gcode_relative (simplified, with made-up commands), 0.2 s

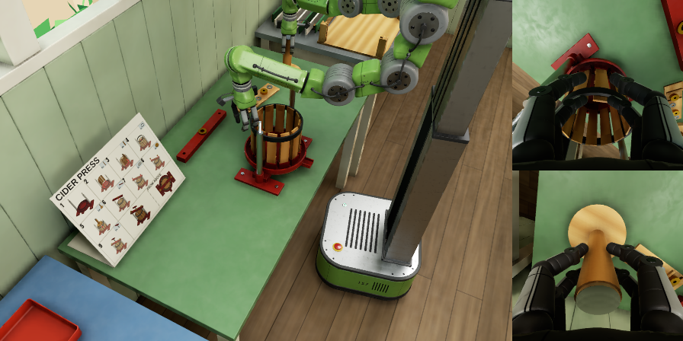R 532 -435 141, 0 1 -100, -18 98 1, 23, tips 19 -19 147, 18 20 147, -18 19 147, -18 -20 147. L 550 199 233, -5 -3 -100, 65 -76 -1, 30, tips 18 23 147, 18 -23 147, -18 -23 147, -18 23 147. Base. Camera 224 1303 1228, 17 -66 -73, -97 -26 0

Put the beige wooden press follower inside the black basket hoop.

T1 G91 G1 X0.0 Y0.0 Z0.0 A0.0 B0.0 C0.0 S5.1
T1 M100 (thumb) 0.0 13.6 -7.2
T1 M100 (index) 0.0 -19.4 -9.3
T1 M100 (middle) 0.0 -19.2 -9.4
T1 M100 (ring) 0.0 19.4 -9.0
T2 G91 G1 X0.0 Y0.0 Z0.0 A0.0 B0.0 C0.0 S30.2
